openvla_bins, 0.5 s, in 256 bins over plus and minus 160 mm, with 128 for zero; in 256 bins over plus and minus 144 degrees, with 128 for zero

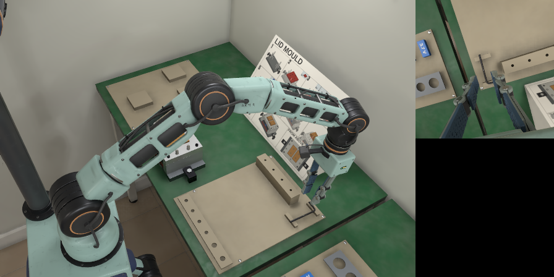R 291 152 1155, -15 73 67, -45 -65 61, 30. Base. Camera 1059, 1 -68 -73

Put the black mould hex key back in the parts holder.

82 112 88 132 133 124 55 128 128 128
